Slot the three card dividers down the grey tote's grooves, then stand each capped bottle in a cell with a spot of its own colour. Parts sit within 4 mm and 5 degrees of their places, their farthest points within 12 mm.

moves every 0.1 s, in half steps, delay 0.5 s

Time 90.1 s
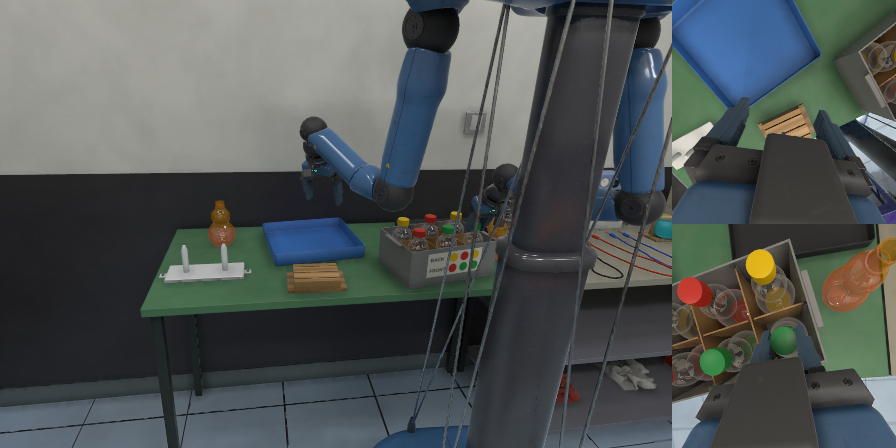C520 R612623575488585552597500523034e671571484 L493603575514596526588500453094e536574504

hold
R500470500500500500534
R502440498
R512424484
R523420464
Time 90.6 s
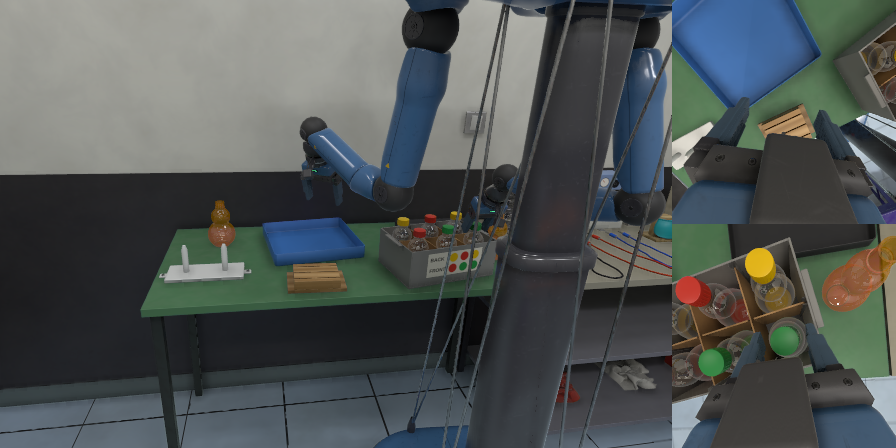C520 R612623575488585551597500523060e671571484 L493603575514596526588500453094e536574504

R537440439
R548466421
R543480428
R531488451
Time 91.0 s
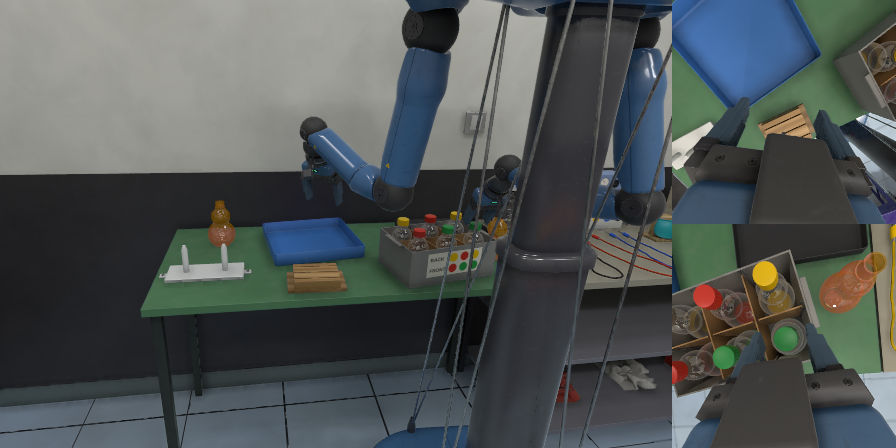C520 R612615574488585552597500523060e671571484 L493603575514596526588500453094e536574504

R516494475
hold
hold
hold
